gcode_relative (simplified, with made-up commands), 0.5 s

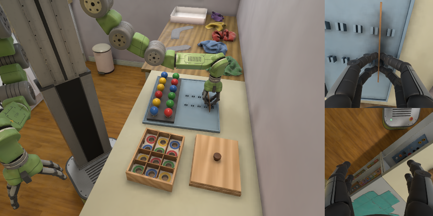R 459 -293 148, 0 0 -100, 0 100 0, 126, tips 18 -74 147, 18 74 147, -18 74 147, -18 -74 147. L 468 577 42, -1 0 -100, 71 71 -1, 0, tips 18 8 147, 18 -8 147, -18 -8 147, -18 8 147. Base. Camera 958 -186 784, -56 48 -67, 64 77 0

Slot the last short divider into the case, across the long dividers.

T2 G91 G1 X0.7 Y0.1 Z24.6
T2 M100 (thumb) 0.0 -27.4 -20.3
T2 M100 (index) 0.0 36.8 -32.6
T2 M100 (middle) 0.0 36.8 -31.7
T2 M100 (ring) 0.0 -36.5 -31.5
